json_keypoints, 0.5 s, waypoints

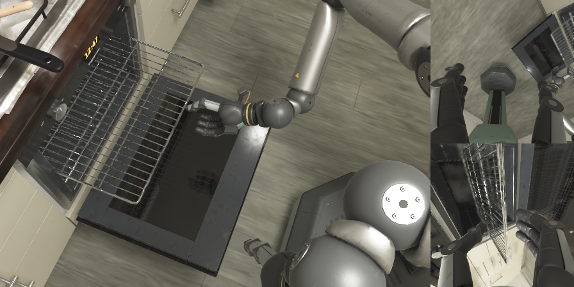R 446 -514 574, 70 -52 -50, -35 35 -87, 53, tips 0 -37 145, 23 33 147, 0 33 147, -23 33 147. L 560 -22 999, 0 0 -100, 0 -100 0, 126, tips 0 76 145, 23 -74 147, 0 -74 147, -23 -74 147. Camera 692 -46 1578, -23 -34 -91, -91 40 8
{"right": {"points": [362.5, -452.2, 633.8, 459.1, -526.9, 605.7, 433.4, -501.3, 542.9], "thumb": [0.0, -37.3, 144.7], "index": [23.0, 32.6, 146.8], "middle": [0.0, 33.0, 147.0], "ring": [-23.0, 32.5, 146.8]}, "left": {"points": [559.9, -22.3, 1118.5, 559.6, -95.0, 998.3, 559.6, 51.1, 998.7], "thumb": [0.0, 75.7, 144.9], "index": [23.0, -74.1, 146.5], "middle": [0.0, -74.1, 146.5], "ring": [-23.0, -74.1, 146.5]}}

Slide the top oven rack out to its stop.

{"right": {"points": [342.9, -432.4, 693.6, 439.1, -506.8, 664.7, 414.2, -482.1, 603.7], "thumb": [0.0, -34.3, 144.7], "index": [23.0, 33.0, 146.8], "middle": [0.0, 33.4, 147.0], "ring": [-23.0, 32.9, 146.8]}, "left": {"points": [560.2, -22.5, 1118.4, 559.9, -95.1, 998.2, 559.9, 51.0, 998.7]}}
